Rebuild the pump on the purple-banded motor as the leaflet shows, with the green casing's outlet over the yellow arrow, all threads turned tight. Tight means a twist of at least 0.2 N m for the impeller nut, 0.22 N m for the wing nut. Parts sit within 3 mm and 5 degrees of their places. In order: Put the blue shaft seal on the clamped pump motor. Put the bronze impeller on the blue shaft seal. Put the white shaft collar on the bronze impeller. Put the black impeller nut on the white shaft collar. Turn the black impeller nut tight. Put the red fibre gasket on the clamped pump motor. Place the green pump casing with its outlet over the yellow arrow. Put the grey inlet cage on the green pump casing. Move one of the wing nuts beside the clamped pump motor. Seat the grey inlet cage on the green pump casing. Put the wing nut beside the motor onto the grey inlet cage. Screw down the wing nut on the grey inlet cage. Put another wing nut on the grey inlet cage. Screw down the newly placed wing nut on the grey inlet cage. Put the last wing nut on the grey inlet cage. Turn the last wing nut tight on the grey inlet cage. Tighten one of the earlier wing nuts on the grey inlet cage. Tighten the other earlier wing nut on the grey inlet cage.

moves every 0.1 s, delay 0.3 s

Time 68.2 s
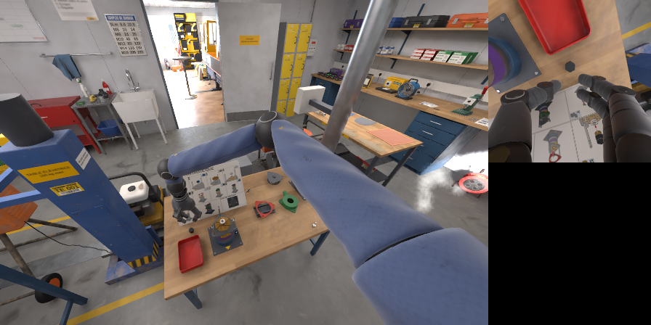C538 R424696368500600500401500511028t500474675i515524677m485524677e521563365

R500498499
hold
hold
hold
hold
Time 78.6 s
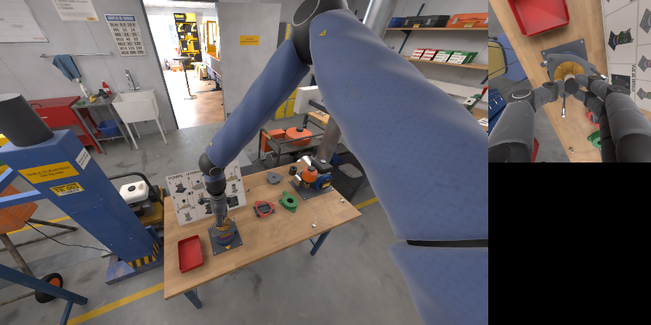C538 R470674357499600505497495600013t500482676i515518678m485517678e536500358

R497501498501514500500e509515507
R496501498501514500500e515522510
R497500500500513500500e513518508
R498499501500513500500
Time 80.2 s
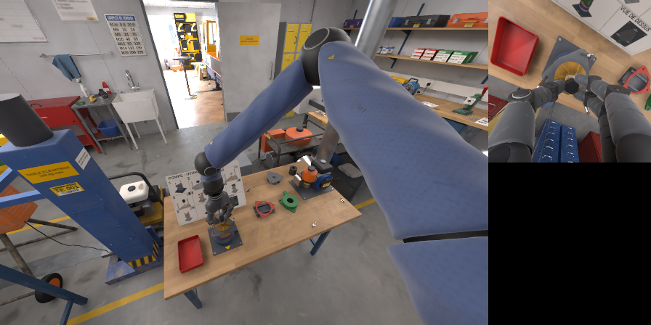C538 R469674357502600505573496568013t500482676i515518678m485517678e545514363

R498501500500535500500
R498501500500537500500e506516504
R499501500500539500500
R499501500501540500500
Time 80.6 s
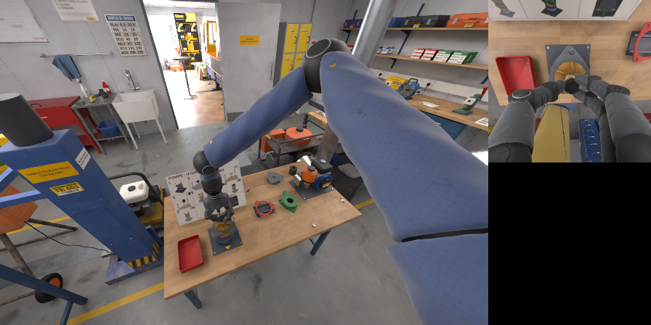C538 R469674357503600503597496524013t500482676i515518678m485517678e548519365

R499501500501541500500
R499501500500541500500e511519504
R499501500500541500500
R499501499500541500500
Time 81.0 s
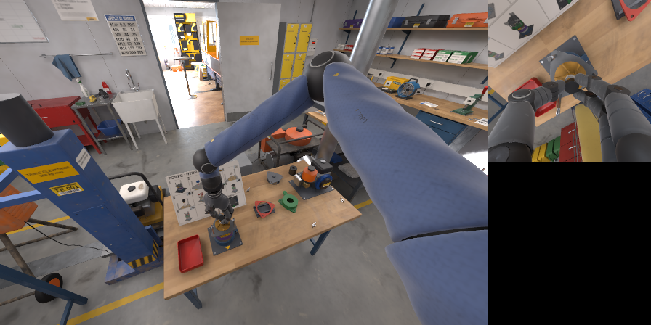C538 R469674358504600501594496467013t500482676i515518678m485517678e552525367

R499501499500541500500e512517502
R499501499500541500500
R499501499500541500500
R499501498500541500500
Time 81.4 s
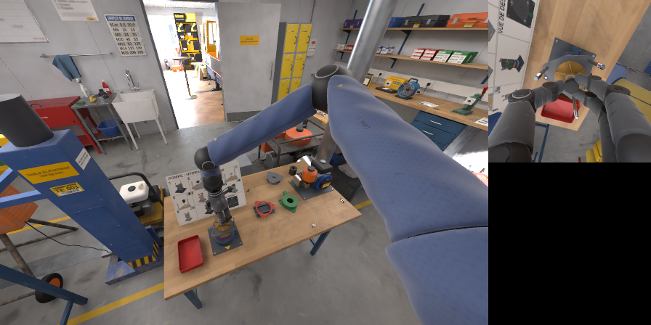C538 R469675358503600498557497418013t500482676i515518678m485517678e557533368

R499501498500540500500e510513501
R499501498500541501500e510506500
R499501498501541501500
R498501497500541500500
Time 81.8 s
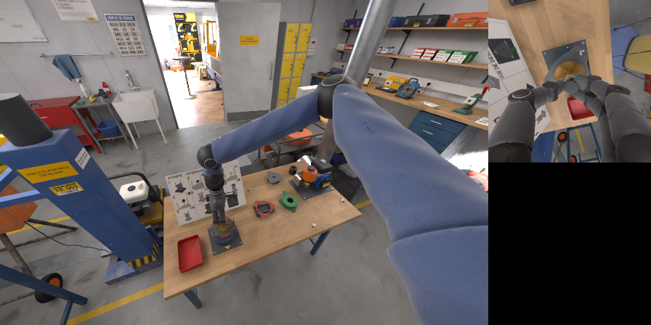C538 R470674358502600497499497400013t500482676i515518678m485517678e563539369

R498501497500541500500e512517501
R498501497500541501500
R498501497500541501500e510516499
R498500497500541501500
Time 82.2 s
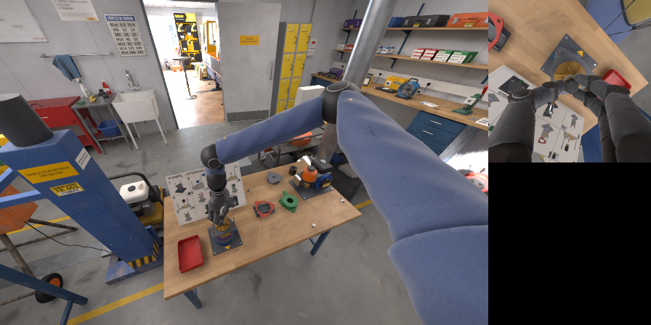C538 R470675358499600497441497419013t500481676i515517678m485516678e567543369

R497500497500541500500
R497501497500541500500e506515500
R497501497500540501500
R497501497501541501500e506512500
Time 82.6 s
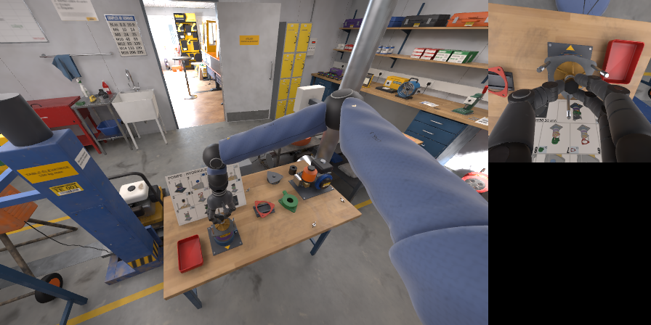C538 R471674358497600499405496468013t500481676i515517678m485516678e572548369

R497500497501541501500e500502501
R496501497500541501500
R496500498500538501500
R496498498500524500500e499498501
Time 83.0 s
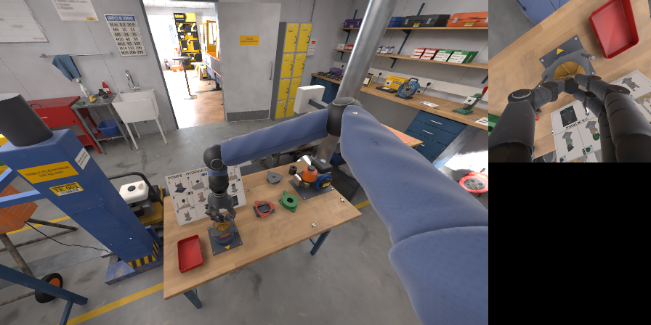C538 R471674357496600501404496529013t500481676i515517678m485517678e573554369

R497496498
Re498489500
R497496499
hold
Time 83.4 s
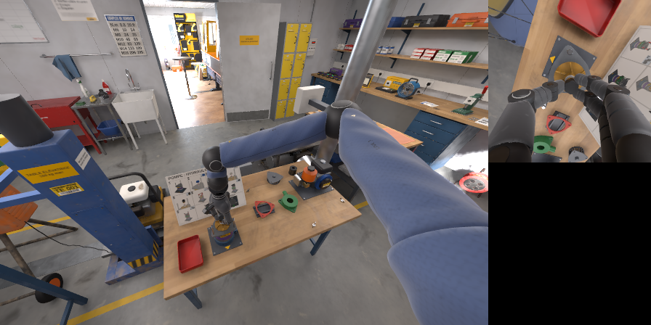C538 R470675357497600503431496572013t500481676i515517678m485517678e572554369

hold
R495498500500499499500t500513495i500489496m500490496
R494501501499495497500t500499500i500499500m500499500
R494501501499480497500t500499500i500502500m500502500
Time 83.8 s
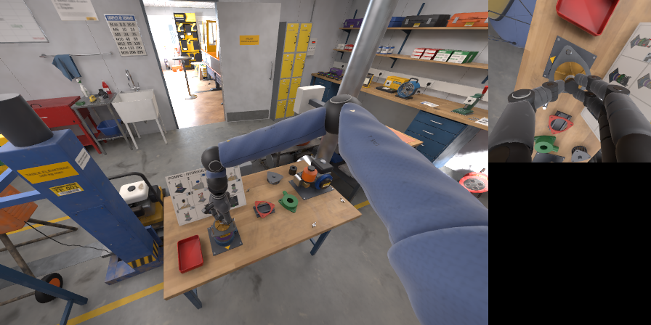C538 R471674357497600503432496573013t500481676i515517678m485517678e571551369

R495501500499465498500t500499500i500503500m500504500
R497501499500459500500t500499499i500505500m500504500e497489500
R499500500500457500500t500496499i500507500m500507500
R499499500500457500500
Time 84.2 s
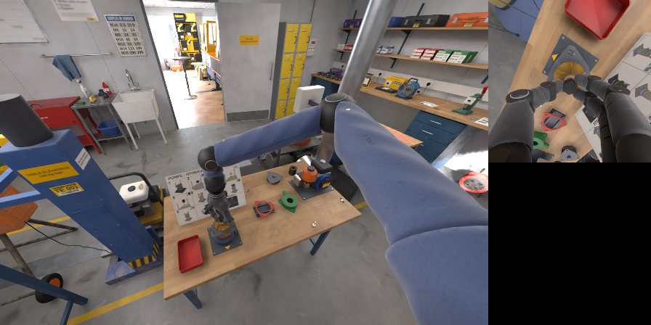C538 R470675357500600501419500558019t500477677i515518678m485518678e568550370

R499499499500457500500t500498499e496487499
R499498499500458500500
R499498499500458500500
R499498499500458500500t500501500e496488499
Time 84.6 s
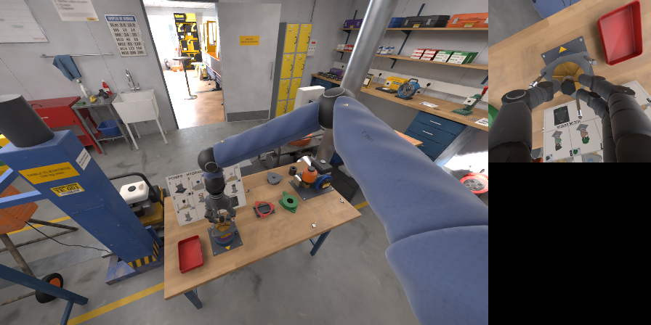C538 R470676357500600501400500498029t500473676i515525678m485525678e566546370

R500499499500458499500
R499500496500458499500e493487499
R499500497500458500500i500503501e492486498
R498499499500458500500
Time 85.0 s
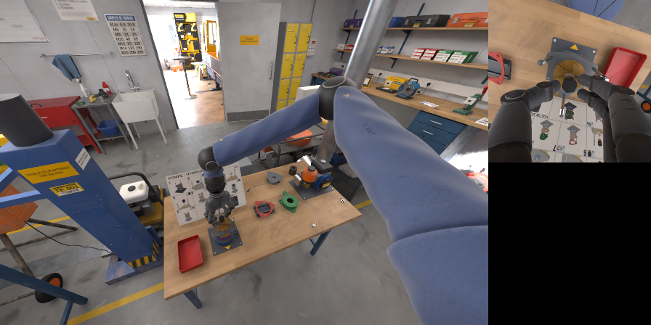C538 R470675358500600501421501439029t500473676i515522677m485525678e564539369

R500499499500458499500
R500500497500458499500m500505501e492486498
R499499498500458500500
R498498499500458500500
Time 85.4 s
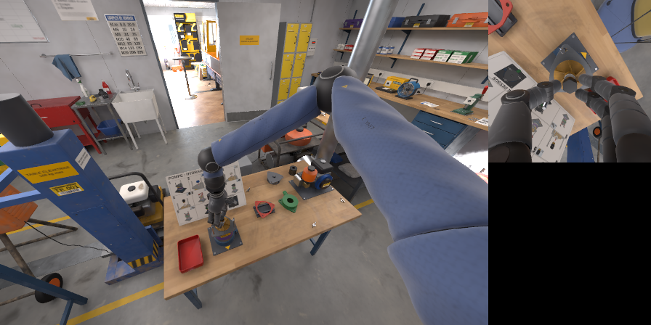C538 R469675358500600501472501404028t500473676i515526678m485521677e560532368

R499499499500458500500m500500501e491486497
R499499500500458500500m500499500
R500499500500458499500m500499500
R499499499500459499500
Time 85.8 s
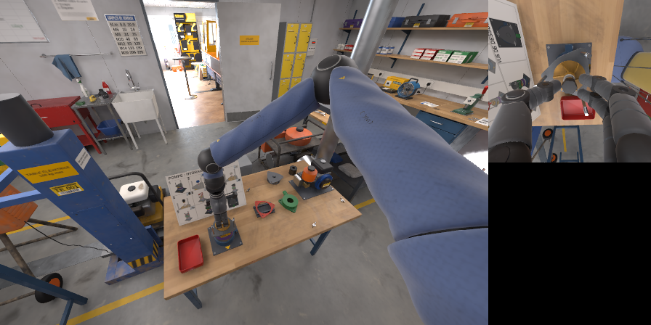C538 R469675357500600501535501406030t500473676i515526678m485526678e556526367

R499499499500459500500e490486496
R499499499500458500500
R500498500500458500500i500501500
R500499499499458500500e491488496
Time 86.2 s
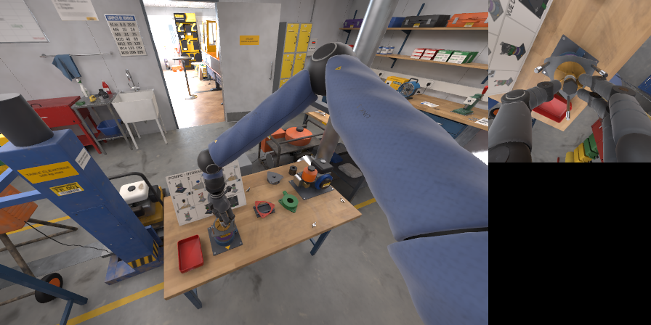C538 R470675357500600501583500445030t500473676i515526678m485526678e552520366

R500499499499458500500
R499499499500458500500e497499499
R499499499500458499500m500502500e501503501
R499499499500458500500
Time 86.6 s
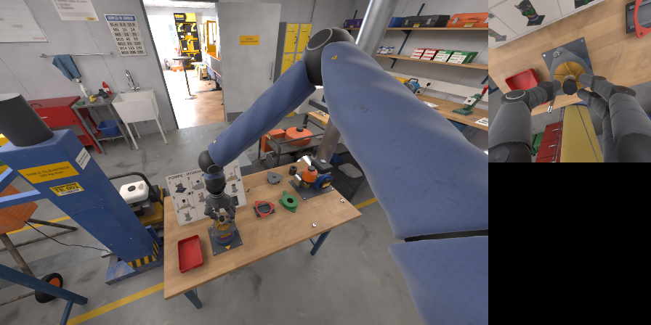C538 R470675357500600501600500505030t500473676i515526678m485525678e547513363

R499499499500458500500e500500500
R499499499500458500500e504505502
R499499499500461500500
R499499499500476500500
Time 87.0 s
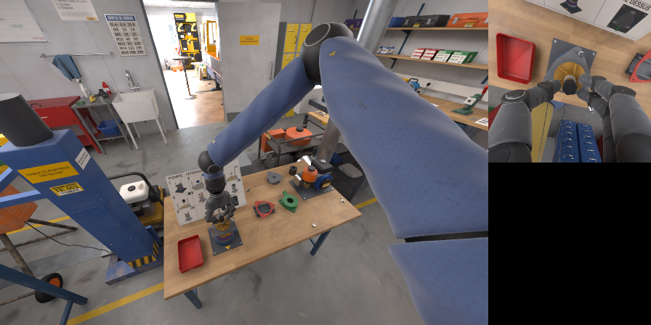C538 R470675357500600501577499564030t500473676i515526678m485525678e545511362

hold
R499499499500499499500
hold
R499499499500499500500t500503501i500496500m500496500
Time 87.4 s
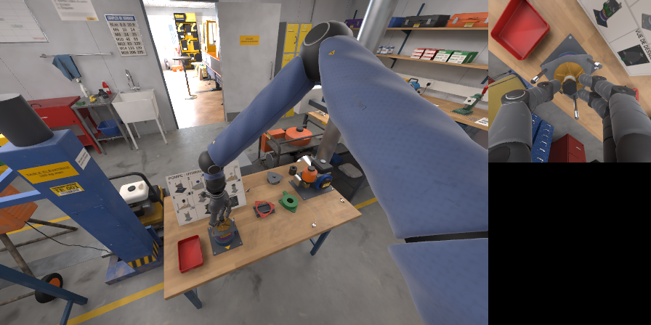C538 R470675357500600501541499591030t500473676i515526678m485526678e544510362

R499499499500493500500t500504501i500495500m500495500
R499499499500487500500t500504500i500495500m500495500
R499499499500490500500t500506500i500495500m500495500
Rt500501500i500495500m500495500
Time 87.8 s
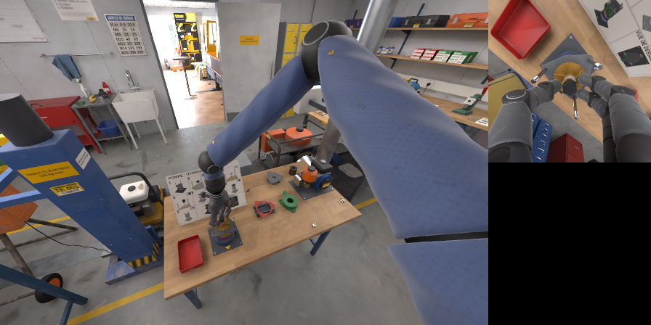C538 R470675357500600501539499592027t500475677i515524678m485524678e544510362

Ri500495500m500495500
R500499499500503500500i500495500m500499500
R499499499500518500500i500495500
R499499499500534500500t500503499i500499500m500498500
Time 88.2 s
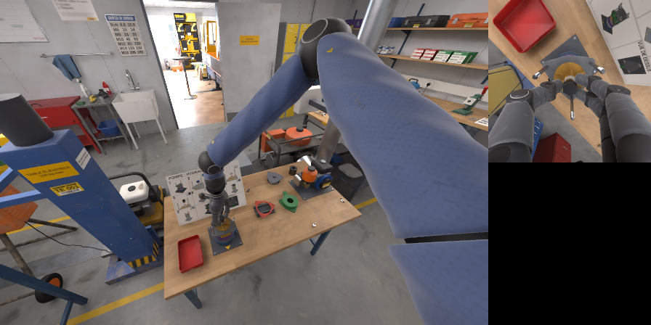C538 R470675357500600501529499596019t500477677i515518678m485519678e543509362

R499499499501542500500t500513496i500493497m500490497
R499499498501544500500t500522491i500486494m500483494e513518506
R499499498500543500500t500528487i500481491m500479491
R499499498500543500500i500481491m500479490e512516505
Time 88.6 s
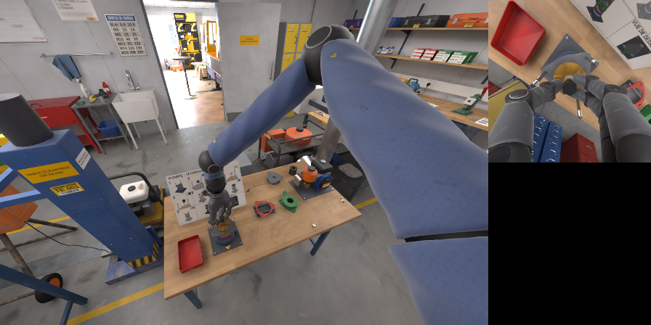C538 R470675358500600501559499581017t500477677i515515678m485518679e546512363

R499499498500543500500i500480491m500478490
R499498498501543500500
R499498498501543500500e511516504
R499498497500543500500
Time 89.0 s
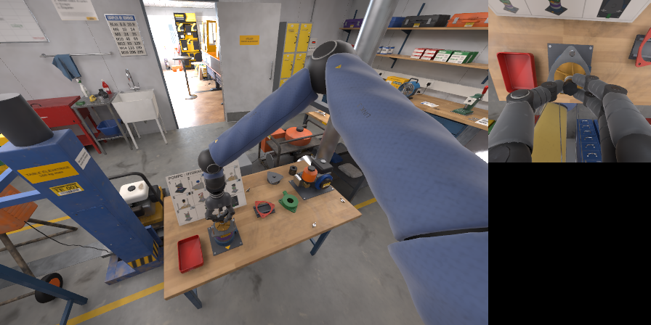C538 R470675357500600501596500527013t500479676i515513678m485516678e551519365

R498498497500543500500
R498498497500543501500e511517503
R498498497501543501500
R497498497501543500500
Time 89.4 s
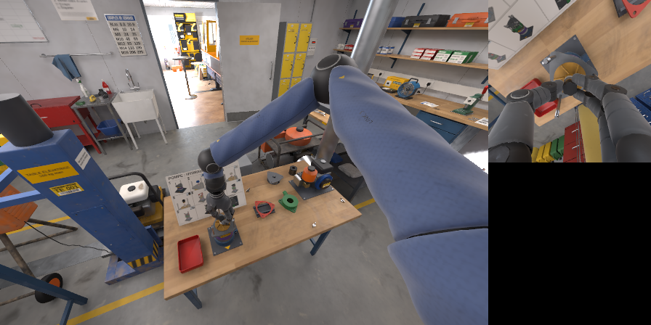C538 R470675357500600501593500463013t500479676i515513678m485516678e556526367

R497498497500543500500e507515502
R497498497500543501500
R497498498500543501500
R496498498500543500500e507515502
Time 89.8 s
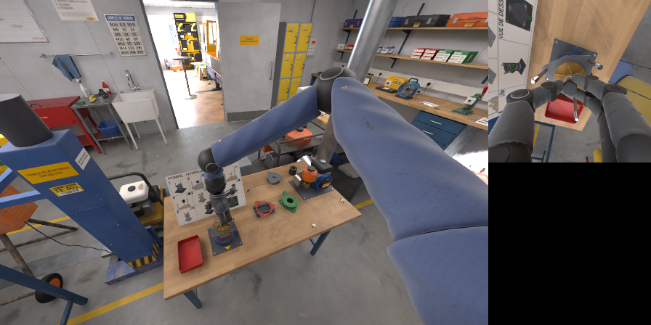C538 R470676357501600501551501414013t500479676i515513677m485516678e560533368

R496498498501543500500e503512501
R496498498501543500500e505514501
R496498498500543501500e506516500
R496498499500543501500
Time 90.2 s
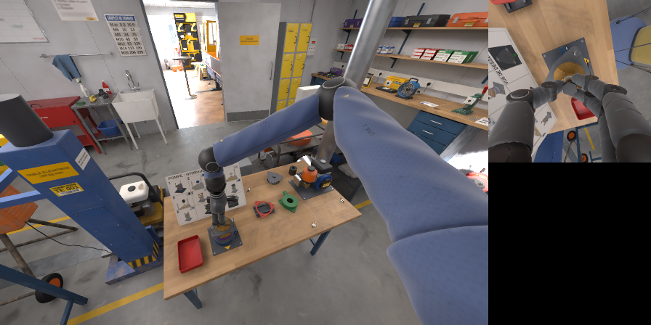C538 R470676357500600501489501401013t500479676i515513678m485516678e563540369

R496497499501543500500
R496498499501543500500
R496498499501543500500e506512501
R496498499501544501500e500498500
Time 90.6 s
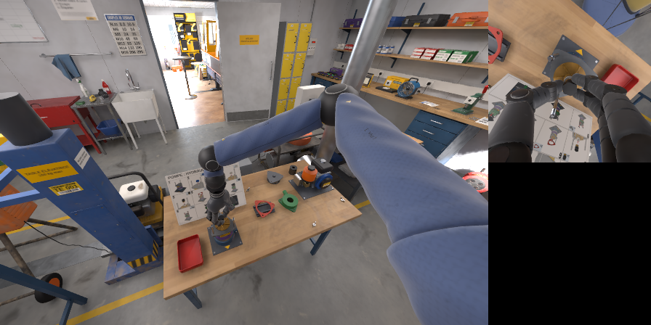C538 R470674357500600501430501428013t500479676i515513677m485516678e566544369

R496498500501543501500e498489500
R496497500500543500500e500500500
R496497500500543500500e503510500
R497497500500543501500e500500499
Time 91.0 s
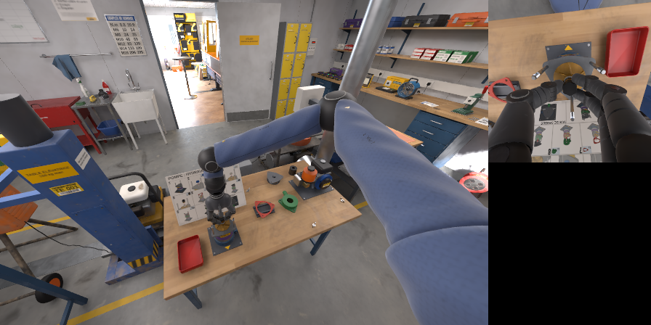C538 R470676357500600501401500486013t500479676i515513677m485516678e567549370

R497498500501543501500e499490500
R497497500501540500500
R497497500500525500500
R498497500500509500500
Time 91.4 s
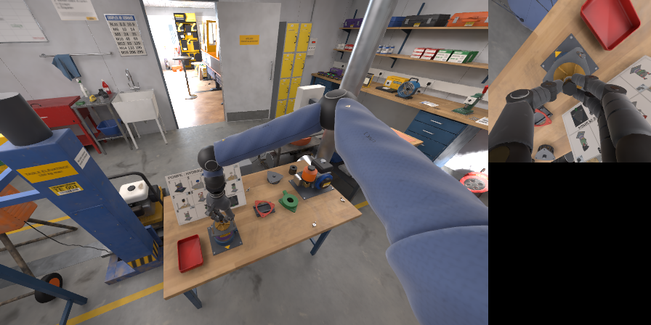C538 R470674357500600501412500548013t500479676i515512677m485516678e567548369

hold
hold
R498498500t500521491i500486494m500484493
R498498500500495500500t500507497i500495498m500494498
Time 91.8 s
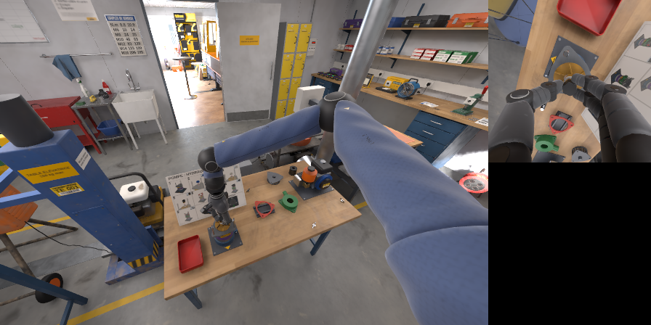C538 R470676357500600501431500573013t500479676i515512677m485516678e567549370

R498498500500480500500t500499500i500501500m500501500e499491500
R498499500500465500500t500498500i500502500m500502500
R498499499500459500500t500498500i500503500m500504500
R499499499500457500500t500497500i500504500m500504500e495486499
R499498500500457500500t500495499i500511500m500508500
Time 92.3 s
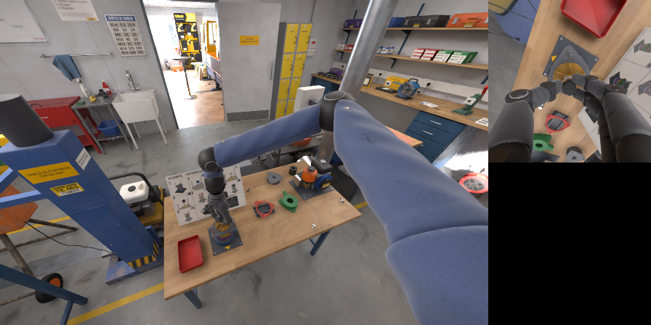C538 R470676357500600501423500564015t500477677i515513678m485516678e566548370

R499498499500458500500i500509500m500506500
R499498499500458500500t500499500e493487498
R499499498500458499500t500502500
R499499499500458499500
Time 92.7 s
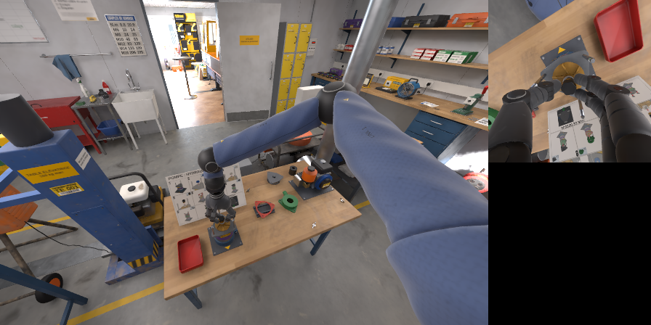C538 R470676357500600501400500506025t500473677i515519678m485522678e564542369

R499499499500458500500i500501500e495488499
R500500496500458500500i500504501
R499499497500458500500i500504501e492486498
R499499498500458499500i500501501
